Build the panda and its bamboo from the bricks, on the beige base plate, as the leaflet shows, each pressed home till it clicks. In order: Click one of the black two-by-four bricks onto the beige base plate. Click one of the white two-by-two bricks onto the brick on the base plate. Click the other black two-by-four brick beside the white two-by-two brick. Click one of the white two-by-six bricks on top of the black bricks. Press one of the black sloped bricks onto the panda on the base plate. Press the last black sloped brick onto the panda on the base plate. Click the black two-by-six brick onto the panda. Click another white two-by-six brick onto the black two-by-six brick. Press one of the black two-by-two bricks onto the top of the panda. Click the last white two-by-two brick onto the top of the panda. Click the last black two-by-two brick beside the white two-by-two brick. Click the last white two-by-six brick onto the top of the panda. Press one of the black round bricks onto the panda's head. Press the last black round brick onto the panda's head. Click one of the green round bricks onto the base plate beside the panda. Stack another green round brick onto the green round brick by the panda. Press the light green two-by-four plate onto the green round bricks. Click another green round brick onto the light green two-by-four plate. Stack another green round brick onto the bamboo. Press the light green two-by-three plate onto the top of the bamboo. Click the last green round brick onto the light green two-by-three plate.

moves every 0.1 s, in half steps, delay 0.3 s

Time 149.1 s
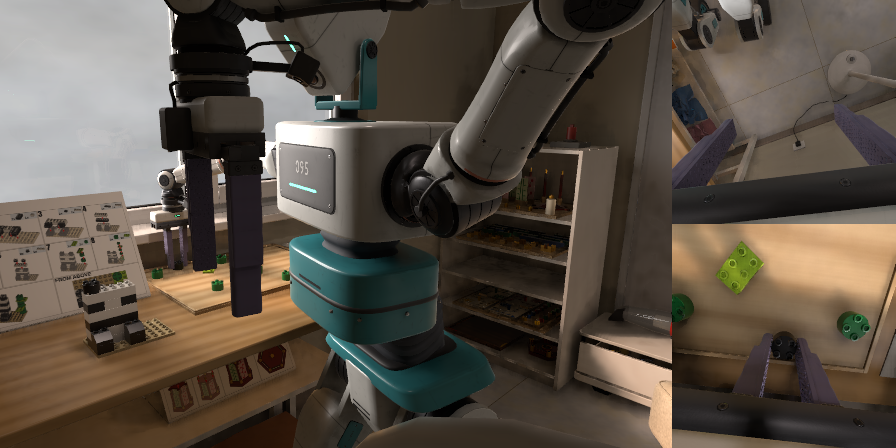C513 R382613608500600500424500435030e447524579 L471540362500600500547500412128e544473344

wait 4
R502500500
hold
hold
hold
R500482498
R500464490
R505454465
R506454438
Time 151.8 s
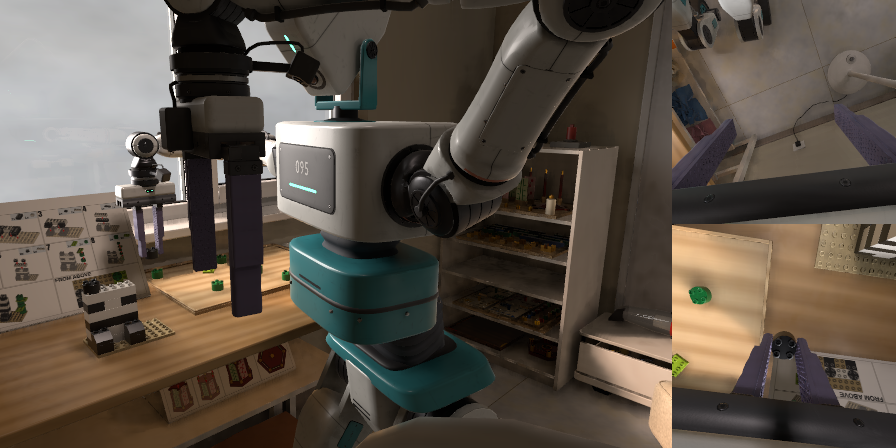C513 R387582537500600500425500434030e447522579 L471540362500600500547500412128e544473344

R507480394
R508484396e435498449 Le502500500
R509490401498498500500
R506504424
R504520451
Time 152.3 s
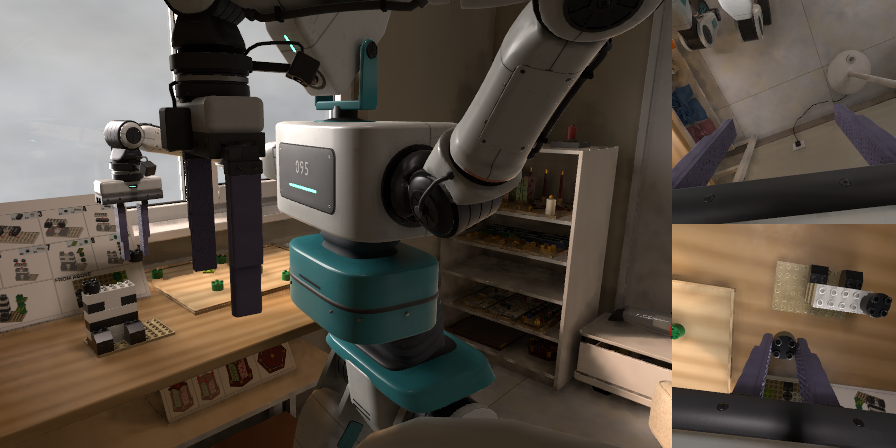C513 R389576508500600501425501434030e428523567 L471540362500600500547500412128e544473344

R500528476
R501528492
R500518500
hold
hold
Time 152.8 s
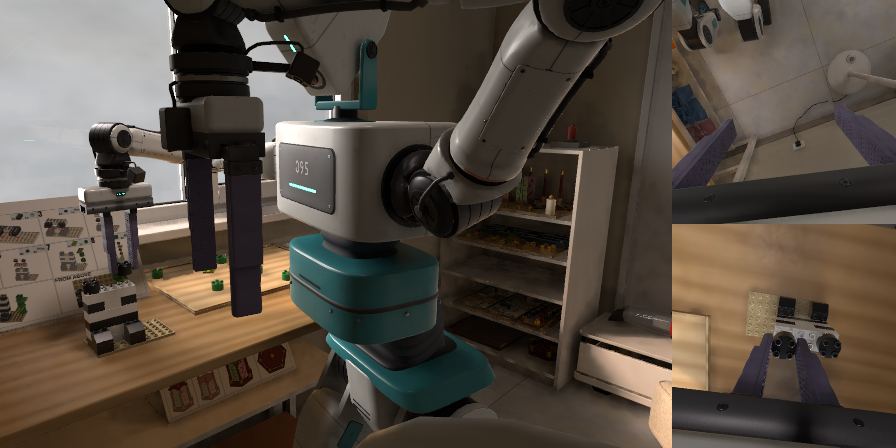C513 R391580493500600500426500433030e422524560 L471540362500600500547500412128e544473344

hold
R500504502
R498508502
R498512502
R500514500
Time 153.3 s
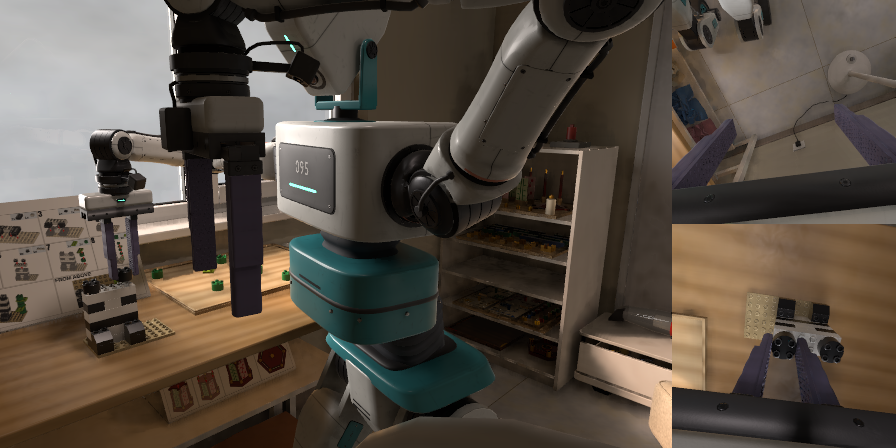C513 R391581493500600500426500433030e422524560 L471540362500600500547500412128e544473344

R502518500
R502522500
R500522500
hold
R502518500
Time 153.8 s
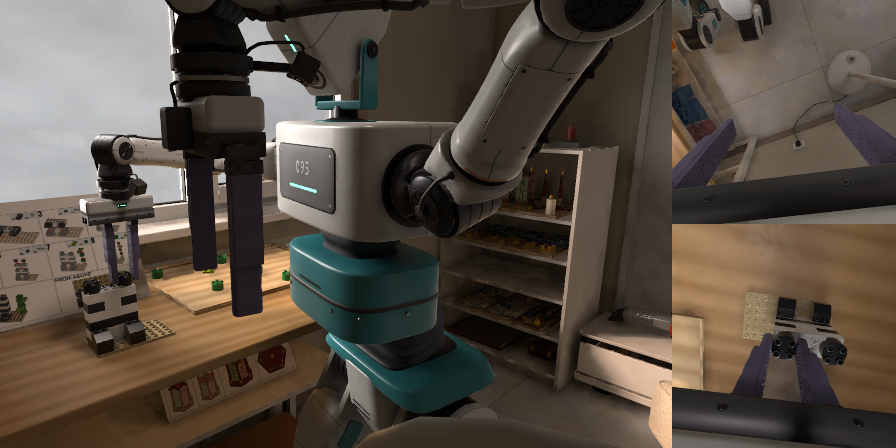C513 R390584493499600500426499433030e422525561 L472540362500600500547500412128e544473344

hold
hold
R500510500
R500502500500500498514
R502500500
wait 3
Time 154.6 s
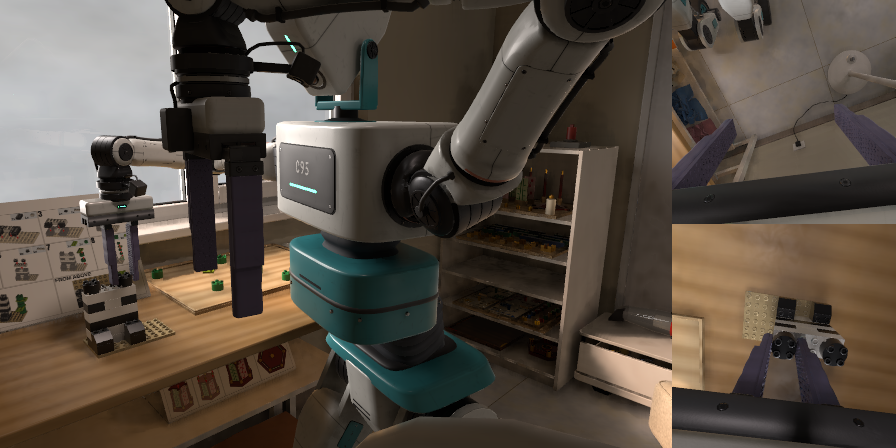C513 R390584493500600500426500433030e422525561 L471540362500600500547500412128e544473344

hold
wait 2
R498480502
R499460508500498500500
R503458532500494500500
R503468560500488502500
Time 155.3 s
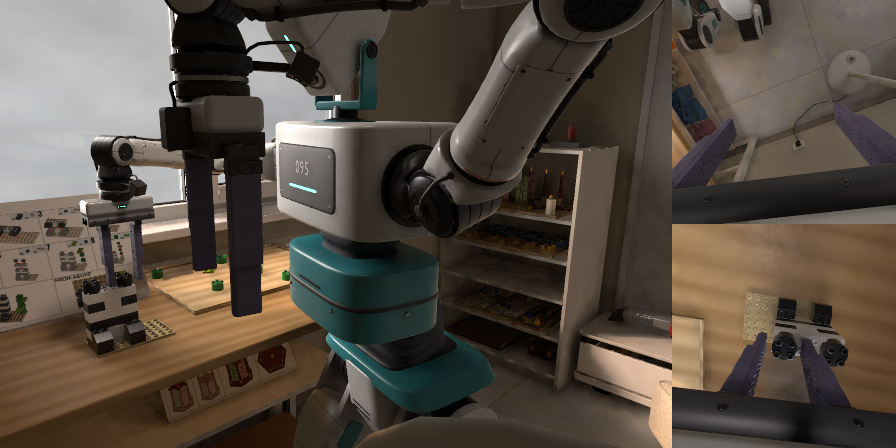C513 R391584493500600500426500433044e422525561 L471540362500600500547500412128e544473344

R502486587501480504500
R500502603501476504500
R497514608501474504500
R493522608503474504500
R491526609503472504500
